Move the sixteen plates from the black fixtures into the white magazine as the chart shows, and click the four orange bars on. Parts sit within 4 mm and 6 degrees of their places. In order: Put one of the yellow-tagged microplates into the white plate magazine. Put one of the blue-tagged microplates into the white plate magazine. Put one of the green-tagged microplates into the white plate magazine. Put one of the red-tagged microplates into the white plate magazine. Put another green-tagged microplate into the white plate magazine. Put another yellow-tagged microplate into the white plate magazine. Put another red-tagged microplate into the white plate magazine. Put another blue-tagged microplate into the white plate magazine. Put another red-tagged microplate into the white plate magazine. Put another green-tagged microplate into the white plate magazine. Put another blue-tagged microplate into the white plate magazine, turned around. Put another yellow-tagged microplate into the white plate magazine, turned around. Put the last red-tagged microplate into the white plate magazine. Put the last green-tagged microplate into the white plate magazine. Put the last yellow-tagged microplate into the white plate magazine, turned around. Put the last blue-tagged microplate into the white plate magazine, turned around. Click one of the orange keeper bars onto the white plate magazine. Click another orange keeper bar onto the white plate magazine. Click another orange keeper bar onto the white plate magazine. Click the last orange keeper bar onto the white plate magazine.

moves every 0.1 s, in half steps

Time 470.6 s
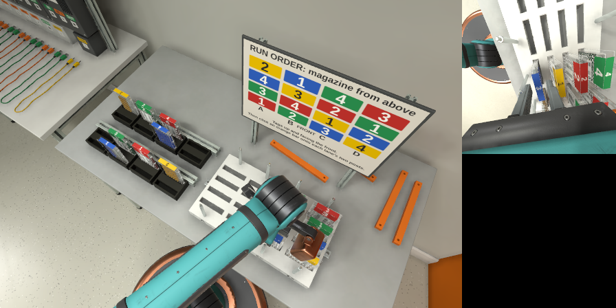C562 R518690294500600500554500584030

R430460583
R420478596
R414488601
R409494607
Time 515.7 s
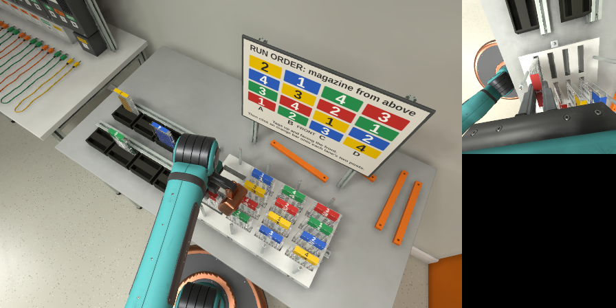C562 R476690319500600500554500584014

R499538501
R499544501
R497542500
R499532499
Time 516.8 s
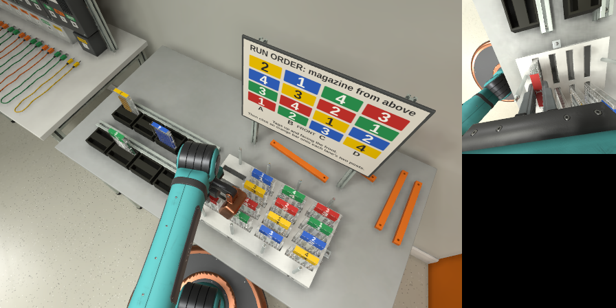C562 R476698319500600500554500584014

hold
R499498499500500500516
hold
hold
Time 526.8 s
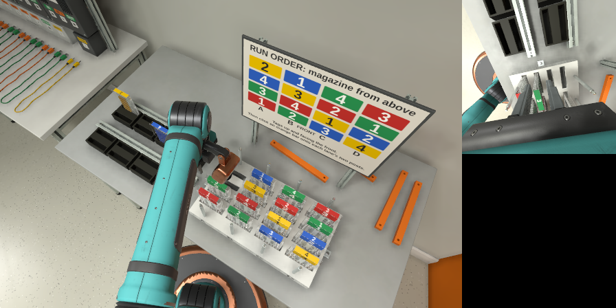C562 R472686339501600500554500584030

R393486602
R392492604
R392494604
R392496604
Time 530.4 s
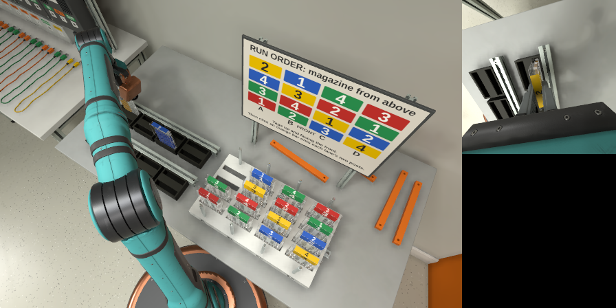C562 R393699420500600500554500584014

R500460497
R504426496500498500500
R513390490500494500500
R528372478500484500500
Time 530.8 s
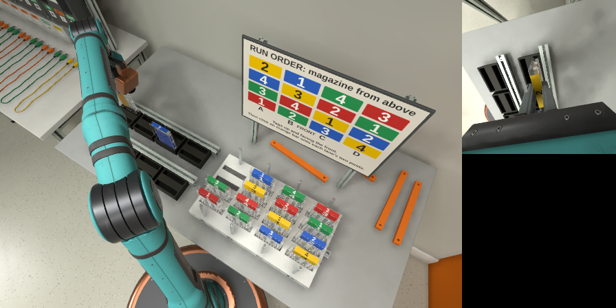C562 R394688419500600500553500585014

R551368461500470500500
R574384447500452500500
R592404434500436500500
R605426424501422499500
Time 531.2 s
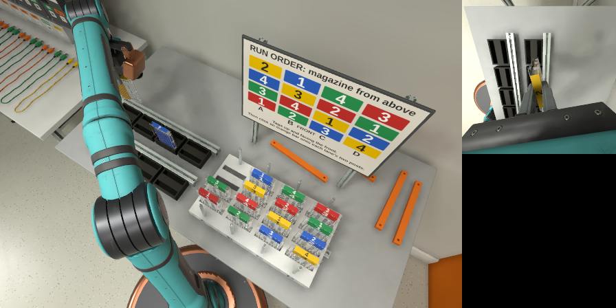C562 R405670411499600500529500596014

R614444419501410499500
R617458416501400499500
R617470416500394500500
R617480416500390500500
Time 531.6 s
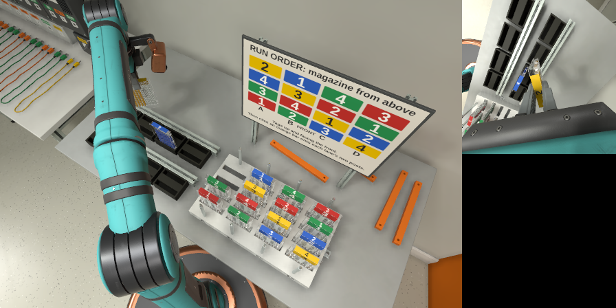C562 R423664399499600500475500597014

R614488419500388500500
R614494419501386499500
R612498420501384499500
R609500420501384499500
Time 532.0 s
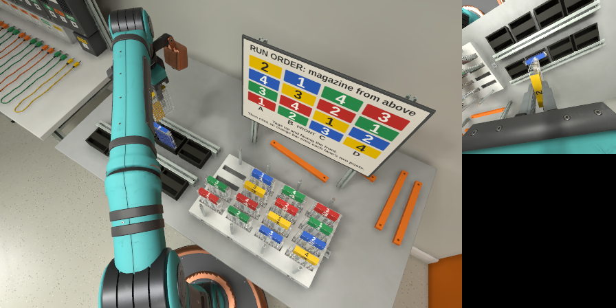C562 R439663388499600500429499570014

R609504420500384500500
R609506420500386500500
R611510422500386500500
R612512420501388499500
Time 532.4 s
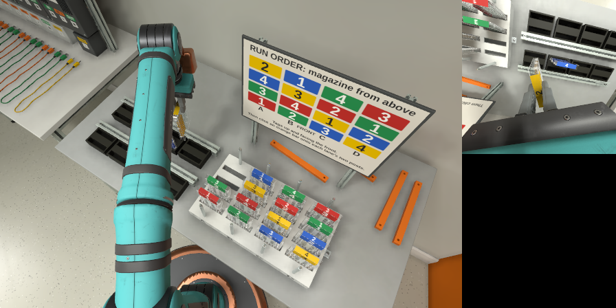C562 R458665374499600499400499507014

R612516420501390499500
R614522419501394499500
R615528417500396497500
R615538417500402497500
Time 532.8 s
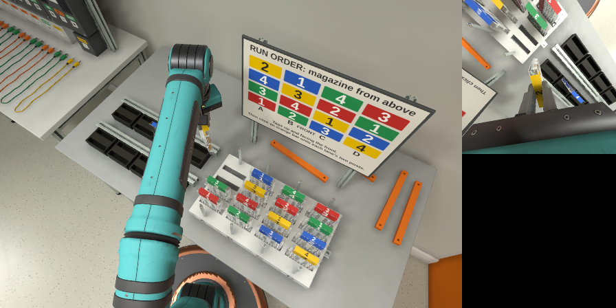C562 R474668363499600500410499457014

R614550419499410499500
R604566426499424499500
R588584438499440499500
R564586454499460499500
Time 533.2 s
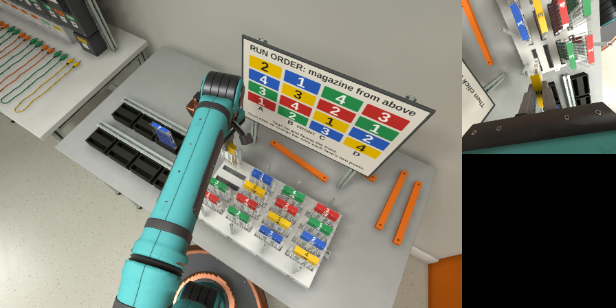C562 R492680350500600500440500420014

R537578472500476500500
R517554486
R504530493
hold
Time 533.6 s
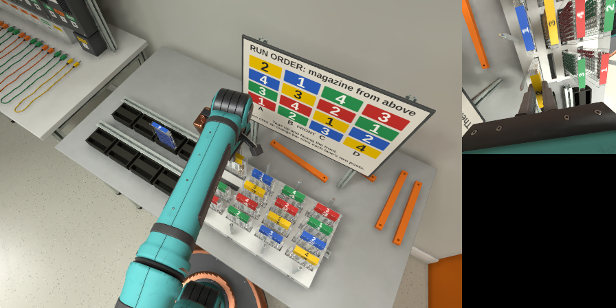C562 R495689348500600499446499416014

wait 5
R499498499
hold
hold
R499504501
R497508503
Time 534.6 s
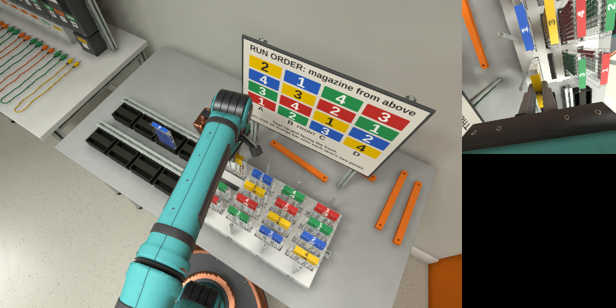C562 R495689348500600500446499416014

R497514503
R499520501
R499530499
R499540499
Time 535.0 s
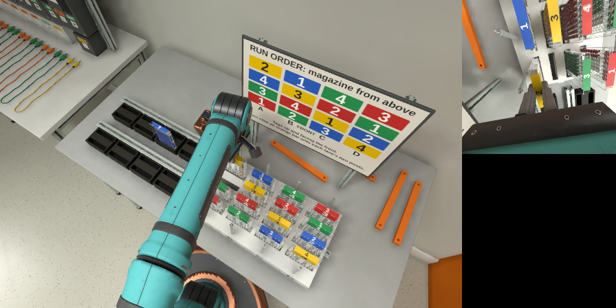C562 R495692349500600500446499416014

R499540499
R499532499
hold
R500508497
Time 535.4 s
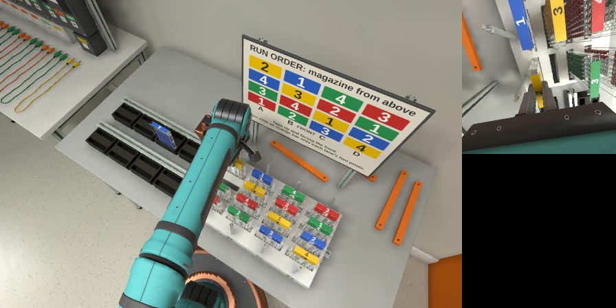C562 R495698349500600499446499416014

hold
hold
R499498499
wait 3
R499498499500500500516
hold
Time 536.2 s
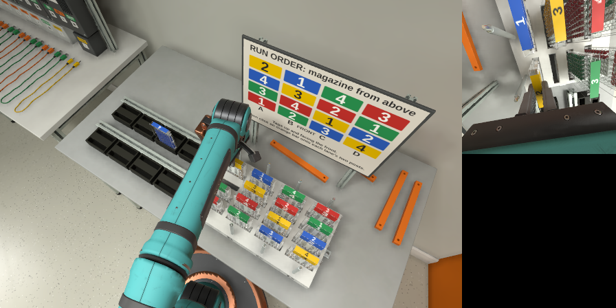C562 R495698348500600499446499416015

hold
hold
R500492497
R500474497
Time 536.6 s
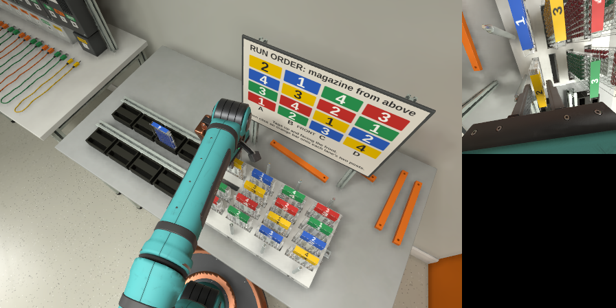C562 R495698348500600499446499416030

R491458503
R469446514
R439448529
R408458546
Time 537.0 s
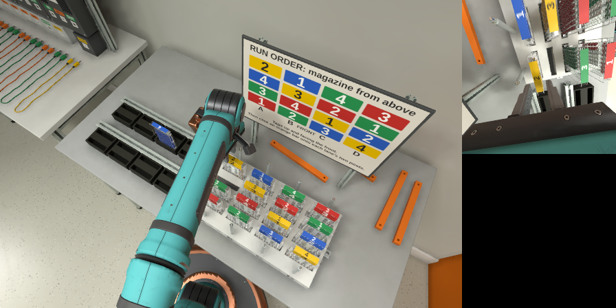C562 R491691350500600500446500416030

R385472557
R372484564
R365490566
R364492564
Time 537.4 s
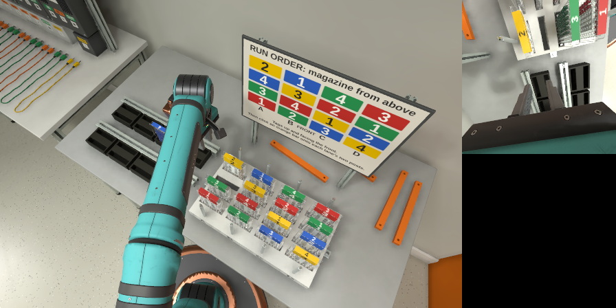C562 R470688361501600499446500416030

R364494564
R365496566
R365502566
R365510566
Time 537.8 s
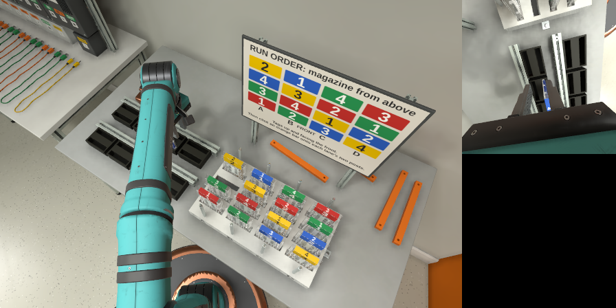C562 R450687372501600499446500416030

R377524560
R399542549501500501500
R429556533
R459558518
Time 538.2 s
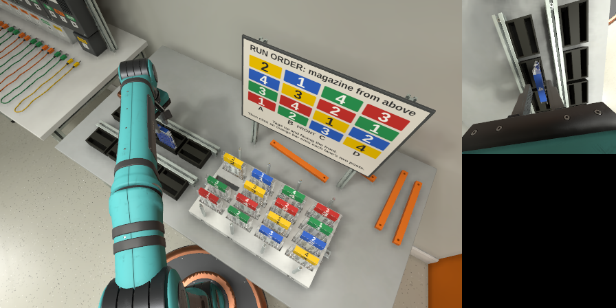C562 R434694380501600499446500416030

R482548507
hold
hold
R500502497
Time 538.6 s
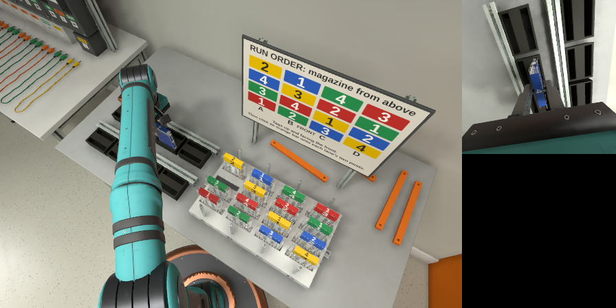C562 R433699381500600500446500416030

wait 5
R501498496
hold
hold
hold
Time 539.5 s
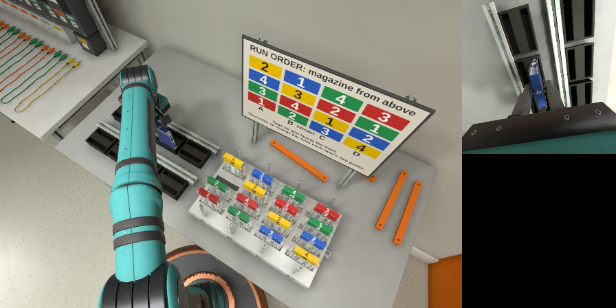C562 R433699381500600500446500416030

R501498499500500500471
hold
hold
R500496497
hold
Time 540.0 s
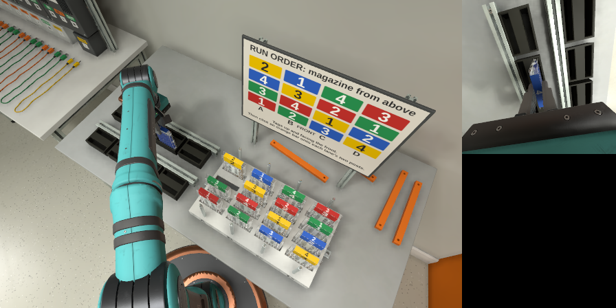C562 R433699381500600499446500416014

R500480497
R501456496
R504424490500506500500
R510396482500514500500
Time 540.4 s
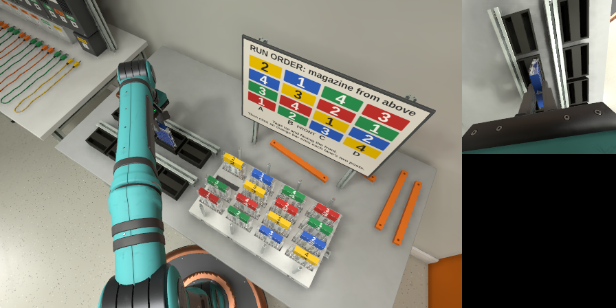C562 R433692380500600500445500417014

R521396465500534500500
R536408445500556500500
R547440431500578500500
R554466424500592500500
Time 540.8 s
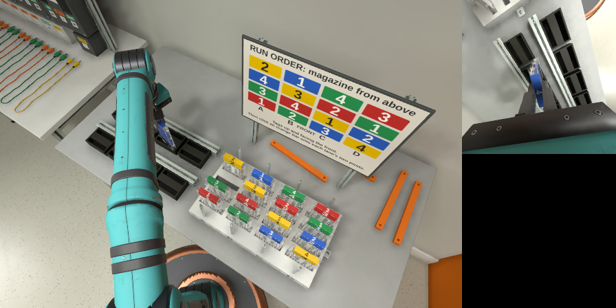C562 R438679372499600500422499437014

R557486427499600499500
R556496431499604499500
R554502438499606499500
R554504441501606499500
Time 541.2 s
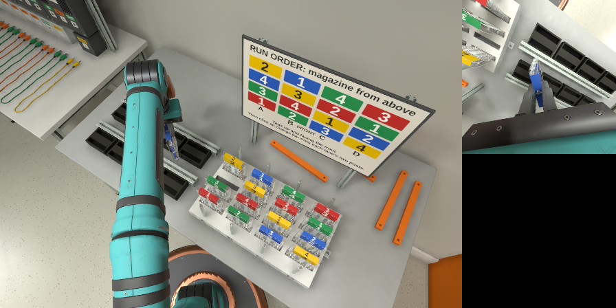C562 R447679362499600499401499489014

R554504447501608499500
R554504449500608497500
R554504452499608499500
R555504454499608499500
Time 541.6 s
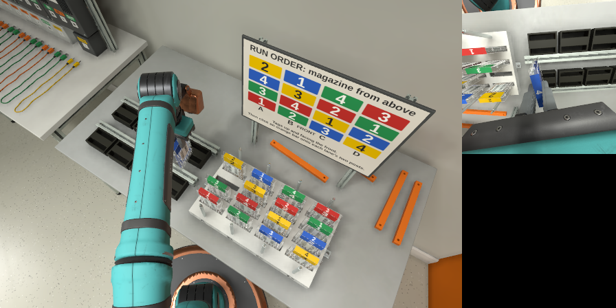C562 R455680355499600500408499540014

R558504457500608500500
R560504458500608500500
R561504459499608499500
R562504461499606499500
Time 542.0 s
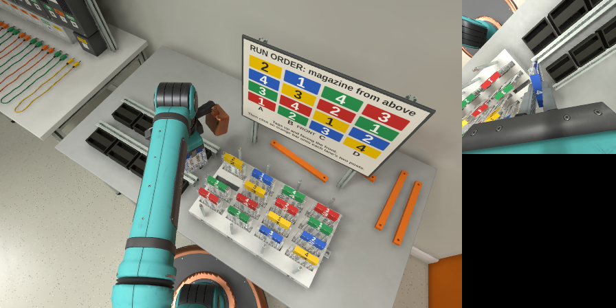C562 R465681348499600500453499588014

R565504464499606499500
R570504465499606499500
R577506467499606499500
R582506467499604499500
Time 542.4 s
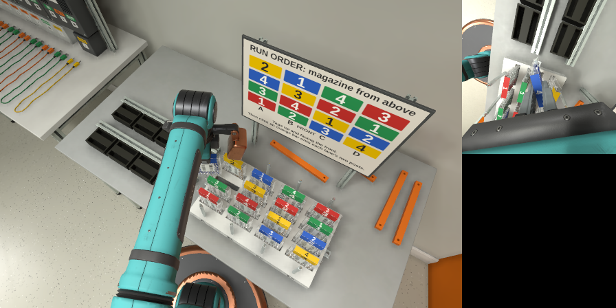C562 R475682343499600500502500600014

R582514469500596497500
R579522472500584497500
R560532481500560497500
R538536488
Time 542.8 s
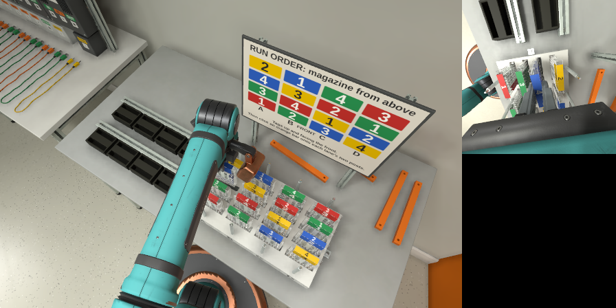C562 R487685339499600501549500587014

R517528494500514500500
R506516497
R501506499500502500500
hold
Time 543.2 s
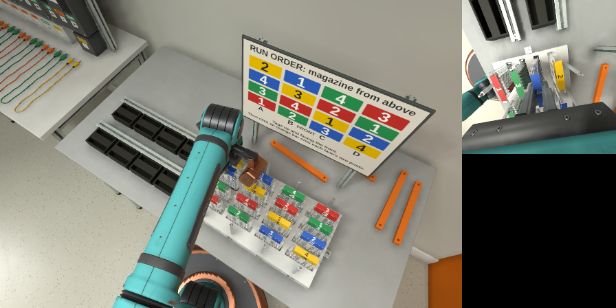C562 R489689338499600501554500584014

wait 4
R497498500
hold
hold
hold
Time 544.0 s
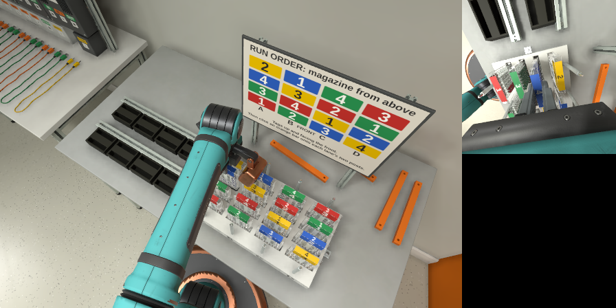C562 R489689338499600500554500584014

R496500499
R494504500
R494512500
R497518500
R499530499
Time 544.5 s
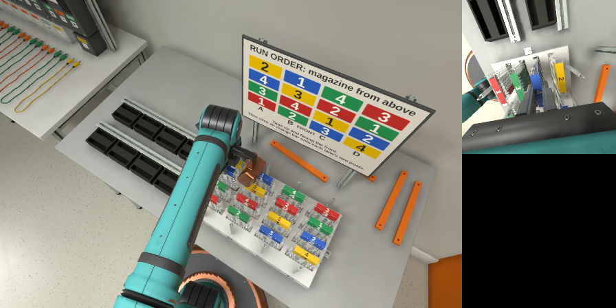C562 R489691339499600500554500584014

R499540499
R499540499
R499532499
R499518499
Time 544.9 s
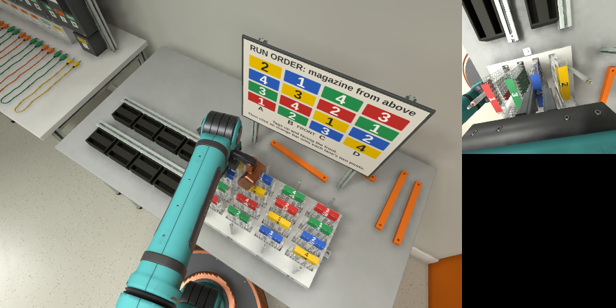C562 R489697339499600500554500584014

hold
hold
hold
R499498499500500500523
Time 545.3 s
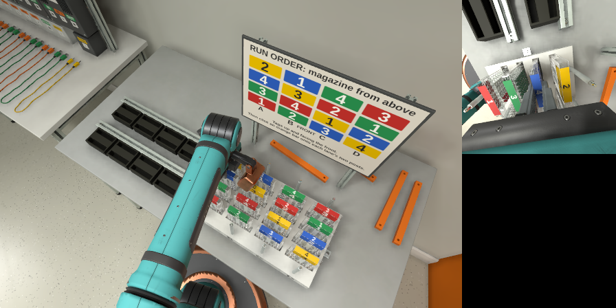C562 R489698339500600500554500584014

hold
hold
hold
R500488497
R503470497
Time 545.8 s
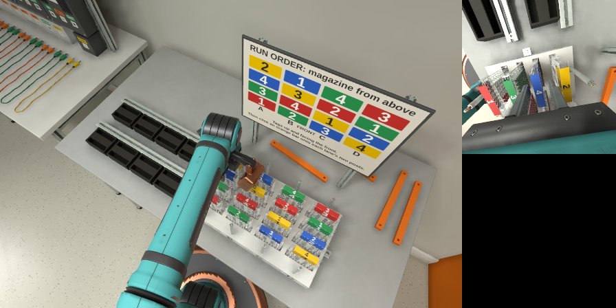C562 R489698339500600500554500584037

R514448492501496499500
R534430483501490499500
R564430474501482496500
R595440462501472496500
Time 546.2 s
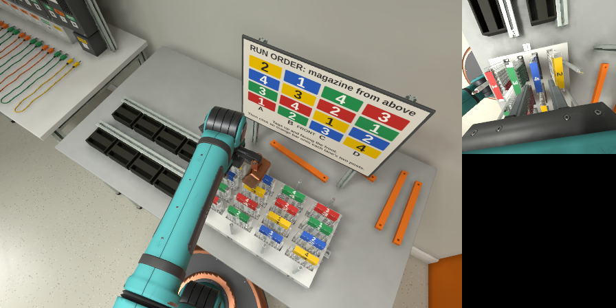C562 R493689337500600501551499586037

R619460458501464493500
R632476454503460492500
R639486453503458492500
R642492453503458492500
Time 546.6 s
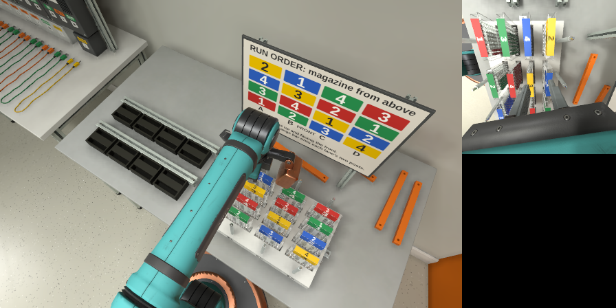C562 R512684330503600503532497595037

R643496454504458493500
R643500454504458493500
R643500454506456492500
R642502456506456492500
